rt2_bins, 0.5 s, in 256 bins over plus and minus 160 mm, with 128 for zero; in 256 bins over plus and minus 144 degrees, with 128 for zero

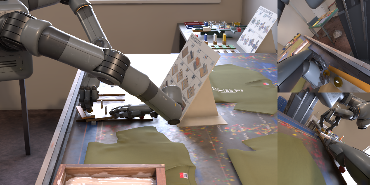R 480 -103 -23, -17 26 -95, -54 78 32, 28, tips 58 103 74, 33 143 96, 6 153 101, -22 144 97. L 335 -33 68, 0 0 -100, 59 80 0, 25, tips 17 -26 123, 25 -68 125, 6 -68 124, -13 -40 67. Base. Camera -84 -1615 657, 35 88 -32, 93 -37 0

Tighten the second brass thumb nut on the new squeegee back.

0 128 128 128 128 128 128 184 128 128 128 128 128 128 128 128 128 128 128 128 129 129 119 128 128 127 208 128 128 128 128 133 128 128 129 128 128 128 128 128 128 128
